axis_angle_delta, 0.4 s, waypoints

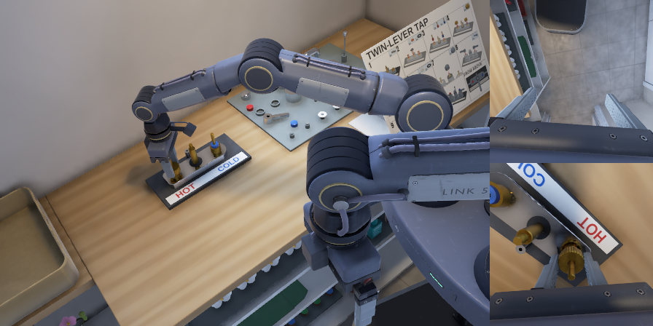R 581 -536 65, 0 0 -100, 46 89 0, 38. L 427 127 382, 0 0 -100, 0 100 0, 110. Base. Camera 591 428 974, -15 -69 -71, -93 35 -14

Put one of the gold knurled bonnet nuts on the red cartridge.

right position: 0.1 0.0 0.0; rotation: 0.00 0.00 -1.00 47.4; gripper: 2.8
left position: 0.0 0.0 0.0; rotation: -0.48 -0.88 -0.04 0.1
base: 0.0 0.0 0.0
